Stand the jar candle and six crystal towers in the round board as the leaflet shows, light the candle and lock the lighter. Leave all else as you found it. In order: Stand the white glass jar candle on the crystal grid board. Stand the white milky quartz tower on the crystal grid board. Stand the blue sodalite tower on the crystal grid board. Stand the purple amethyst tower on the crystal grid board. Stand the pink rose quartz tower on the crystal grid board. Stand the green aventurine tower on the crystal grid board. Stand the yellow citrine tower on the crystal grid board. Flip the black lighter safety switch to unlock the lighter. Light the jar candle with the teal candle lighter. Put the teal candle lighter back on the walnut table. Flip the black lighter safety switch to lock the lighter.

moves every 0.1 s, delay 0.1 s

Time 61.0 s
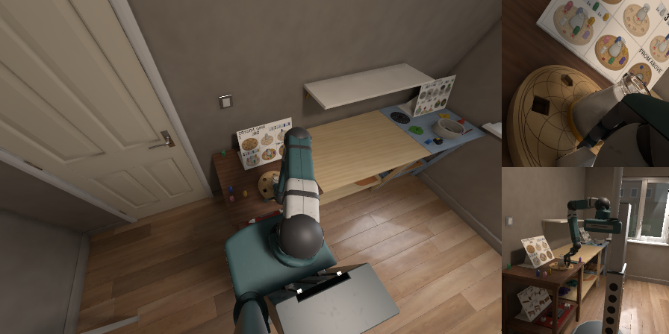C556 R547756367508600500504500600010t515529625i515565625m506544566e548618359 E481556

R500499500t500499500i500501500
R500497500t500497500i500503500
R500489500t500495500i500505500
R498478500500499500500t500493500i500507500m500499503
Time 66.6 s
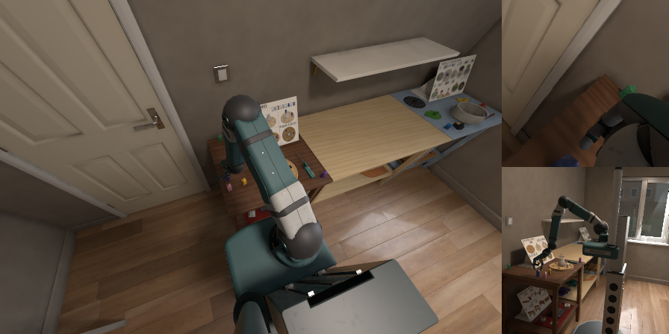C556 R470712379497600498454500589022t515521625i515573626m506543574e499574339 E481556

R500512500
hold
hold
R500502500t500506500i500494500
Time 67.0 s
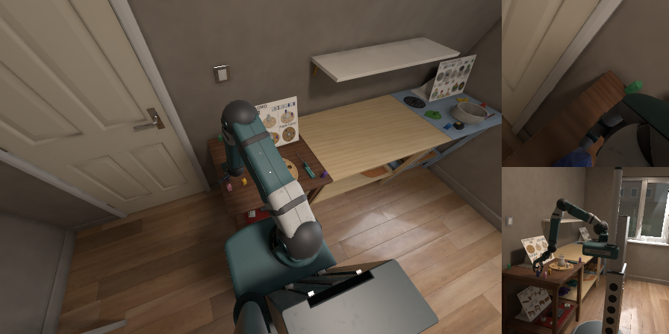C556 R470715380497600498454500589022t515521625i515573626m506543574e498577340 E481556

R500503500
Rt500506500i500494500
R500501500t500505500i500494500
Rt500500499i500494500
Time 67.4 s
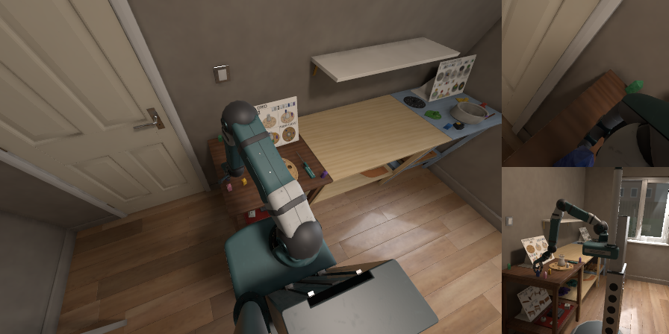C556 R470716380497600498454500589012t515527625i516566626m506543574e498578341 E481556

Rt500499500i500496500
R500500500t500505499i500496499
Rt501509498i501496498m500500497
Rt501510498i501495498
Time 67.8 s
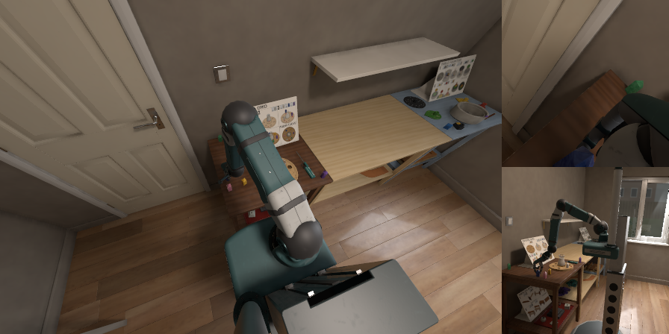C556 R470716379496600498454500589011t515527624i515564626m506543573e498578341 E481556

Rt501508498i501494498m500500497
Rt500506499m500500497
Rm500500497
hold
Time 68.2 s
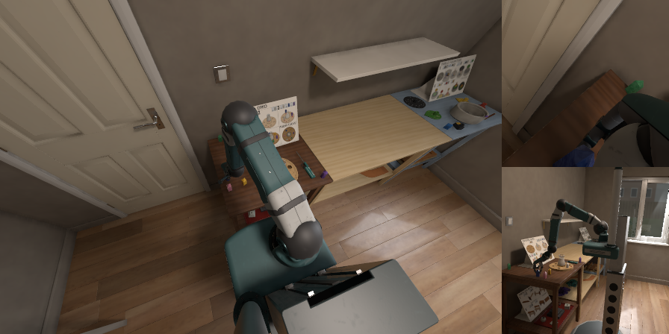C556 R470716379497600498454500589010t515528624i516564625m506543569e498578341 E481556

R501498500m500500497
R504490502500501500500
R511483504500502500500
R526485508500506500500
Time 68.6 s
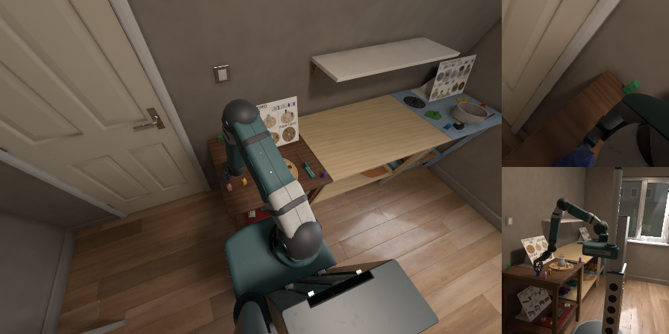C556 R472713380497600498455500589011t515528624i516564625m506544566e500574340 E481556

R539490513500509500500
R546493515500511500500
R547495516500512500500
R547495516499512500500
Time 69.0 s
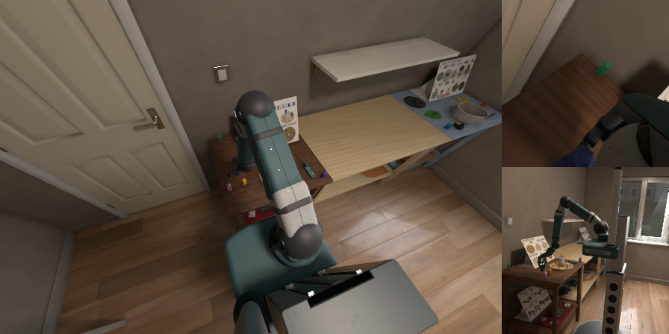C556 R490709386496600499470500595010t515528624i516564625m506543566e511571342 E481556

R548495516500511499500
R549495516500511499500
R549495516500511500500
R548495516500511500500
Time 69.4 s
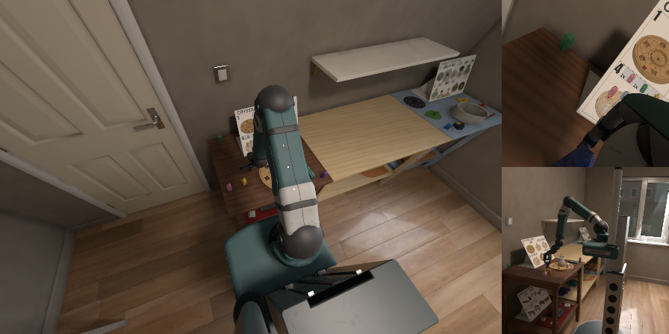C556 R510707393496600499487500599010t515528624i516564625m506543566e523569345 E481556

R547495515500511500500
R543498514500510500500
R536502511500508499500
R523509507
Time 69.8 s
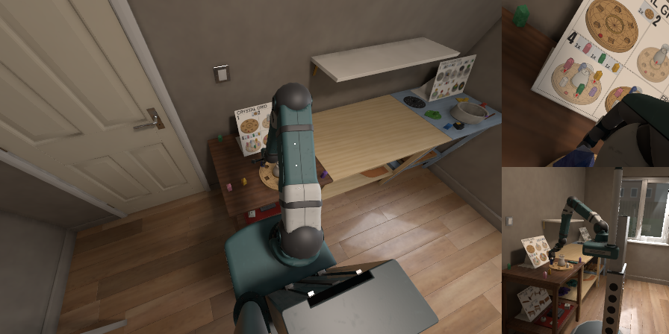C556 R527707399496600499502501600010t515528624i516564625m506543566e533569346 E481556

R511514503500502499500
R505511500
hold
hold
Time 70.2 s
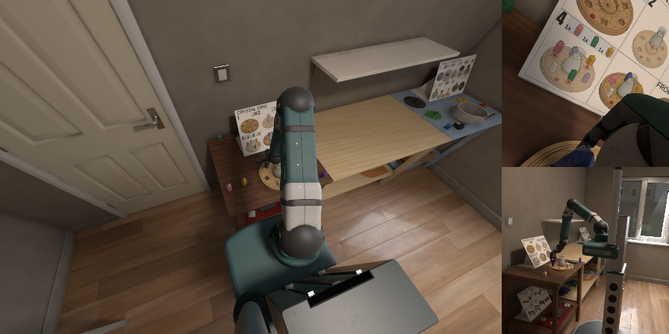C556 R530711400496600499503501600010t515528624i516564625m506543566e535573348 E481556

hold
hold
hold
R499501500500501501500
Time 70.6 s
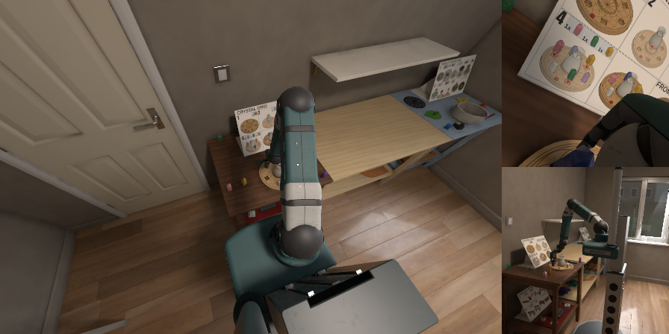C556 R530711399496600499503501600010t515528624i516564625m506543566e535573348 E481556

R499503501t501507499m500501500
R500504501
R500504500
R500504499
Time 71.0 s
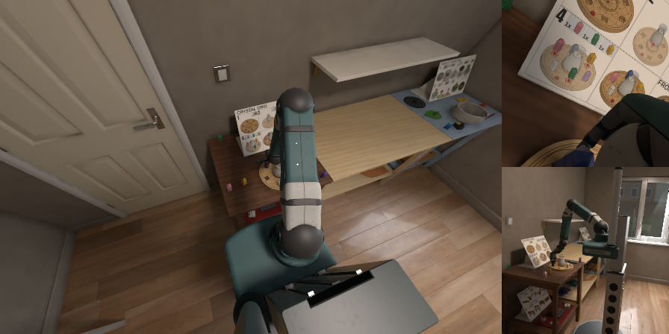C556 R530712400496600499504501600011t515528625i516564625m506544566e535574349 E481556

R500505500
R500505500
R500504500
R500503500
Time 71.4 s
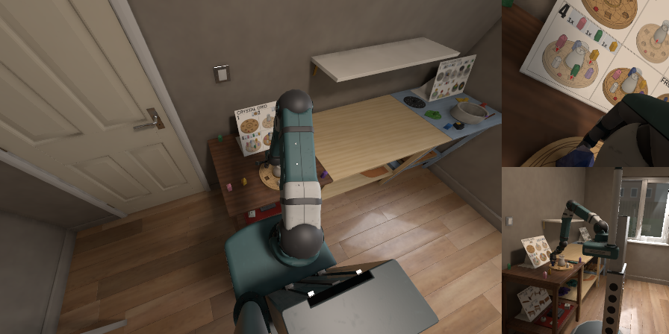C556 R530714400496600499504501600011t515528625i516564625m506544566e535576350 E481556

R500502500
hold
hold
Rt501503499i500497499
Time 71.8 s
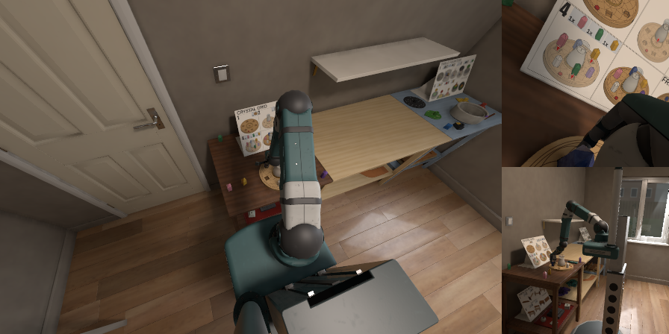C556 R530715400496600500504501600011t515528625i516564625m506544566e535577350 E481556

R501499500t500499500i500499500
Rt500498500i500502500
R500497500t500496500i500504500
R500487500t500493500i500508500m500500502
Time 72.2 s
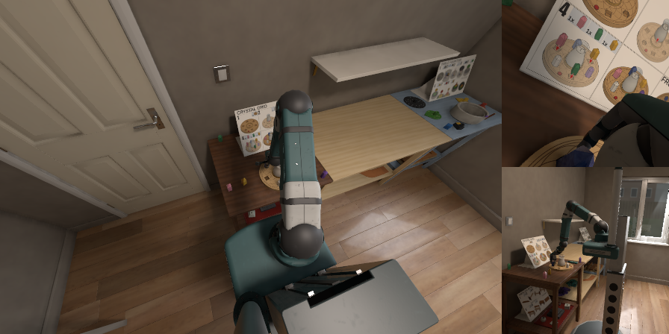C556 R530714400496600499504501600014t515526625i516566625m506544566e535576350 E481556

R501474500i500506500m500498504
R507461498500502500500t500497500m500499504
R513453496501505501500m500500505
R521454494501509503500m500501504
